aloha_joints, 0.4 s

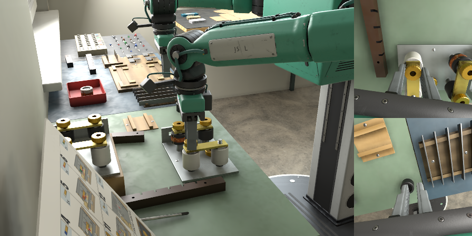R joints 91 40 -86 117 93 -93 88, 496 -134 122, 0 1 -100, -19 -98 -1, 15. L joints 105 47 -111 105 98 -78 40, 575 238 83, 0 0 -100, -28 -96 0, 28. Torso joints 487. Base. Camera 879 964 504, -32 -85 -42, -93 37 -3
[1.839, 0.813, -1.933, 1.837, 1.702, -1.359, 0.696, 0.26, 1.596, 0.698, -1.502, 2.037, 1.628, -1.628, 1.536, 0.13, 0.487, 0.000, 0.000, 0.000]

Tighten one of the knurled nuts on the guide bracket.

[1.821, 0.815, -1.909, 1.838, 1.687, -1.378, -0.267, 0.19, 1.596, 0.697, -1.502, 2.037, 1.627, -1.628, 1.536, 0.13, 0.487, 0.000, 0.000, 0.000]
